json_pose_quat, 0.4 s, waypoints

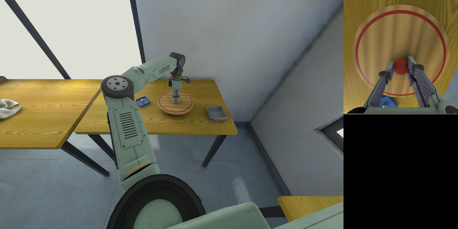R 815 -193 86, 0 0 -100, -99 16 0, 31. Base. Camera 233 -19 581, 65 -17 -74, -24 -97 0
{"arm": {"position": [0.815, -0.193, 0.086], "rotation": [0.000, -0.650, 0.760, 0.001], "gripper": 0.031}, "base": [0.000, 0.000, 0.000]}

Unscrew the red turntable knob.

{"arm": {"rotation": [0.000, -0.934, 0.356, 0.002], "gripper": 0.000}}
